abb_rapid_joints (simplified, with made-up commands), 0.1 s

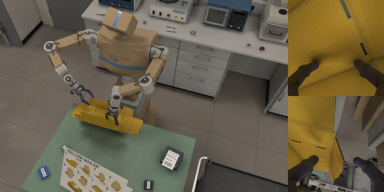R joints 79 58 -95 114 -42 10 -47, 358 -170 913, 7 67 -74, -98 -11 -19, 66, tips 0 -41 146, 0 41 147. L joints 90 2 -103 72 -65 -7 42, 476 50 879, 23 -13 -96, 46 89 -1, 65, tips 0 42 146, 0 -40 147. Torso joints 517. Base. Camera 1348 584 2506, -58 -19 -79, -32 95 1
T_ROB_R: MoveAbsJ [78.5,58.3,-94.8,113.6,-42.1,9.8,-47.1], v10, fine, tool0;
T_ROB_R: g_MoveTo 65.5;
T_ROB_R: Set_thumb [0.0,-41.3,146.5];
T_ROB_R: Set_index [0.0,40.8,146.8];
T_ROB_L: MoveAbsJ [90.0,2.4,-103.3,72.0,-65.2,-7.0,42.4], v10, fine, tool0;
T_ROB_L: g_MoveTo 65.4;
T_ROB_L: Set_thumb [0.0,41.8,145.9];
T_ROB_L: Set_index [0.0,-40.2,146.5];
Set_torso [516.6];
Set_base [0.0,0.0,0.0];

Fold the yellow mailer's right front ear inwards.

T_ROB_R: MoveAbsJ [76.6,56.6,-95.2,103.0,-42.8,19.2,-46.2], v500, fine, tool0;
T_ROB_R: g_MoveTo 65.7;
T_ROB_R: Set_thumb [0.0,-41.1,146.5];
T_ROB_L: MoveAbsJ [89.4,1.7,-104.1,71.3,-65.0,-7.3,41.9], v50, fine, tool0;
T_ROB_L: g_MoveTo 72.6;
T_ROB_L: Set_thumb [0.0,41.9,146.1];
T_ROB_L: Set_index [0.0,-47.2,147.4];
